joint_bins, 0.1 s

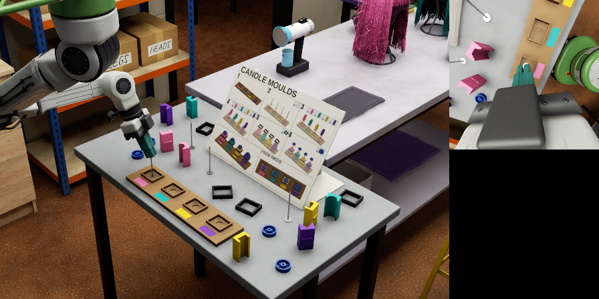R joints -121 58 115 120 -68 -75 56, 565 133 958, 18 -33 -93, -87 -50 0, 3. Torso joints 592. Base. Camera -291 -1131 1944, 57 62 -54, 74 -67 0

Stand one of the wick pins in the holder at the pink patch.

128 128 128 128 128 128 128 48 128 128 128 128
